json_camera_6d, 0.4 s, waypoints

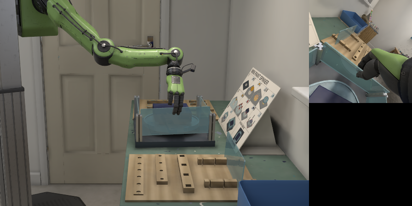R 85 31 1688, -10 96 24, 8 25 -97, 0, tips 15 40 125, 23 55 125, 6 54 126, -10 43 56. Base. Camera 627, 1 -96 -27
{"arm": {"position": [0.085, 0.031, 1.688], "rotation": [0.992, 0.082, 0.100, 0.076, 0.251, -0.965], "gripper": 0.000, "thumb": [0.015, 0.040, 0.125], "index": [0.023, 0.055, 0.125], "middle": [0.006, 0.054, 0.126], "ring": [-0.010, 0.043, 0.056]}, "base": [0.000, 0.000, 0.000]}

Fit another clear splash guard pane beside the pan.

{"arm": {"position": [0.086, 0.057, 1.695], "rotation": [0.992, 0.083, 0.099, 0.076, 0.249, -0.965], "gripper": 0.000, "thumb": [0.018, 0.053, 0.121], "index": [0.022, 0.049, 0.123], "middle": [0.006, 0.048, 0.123], "ring": [-0.010, 0.043, 0.056]}, "base": [0.000, 0.000, 0.000]}
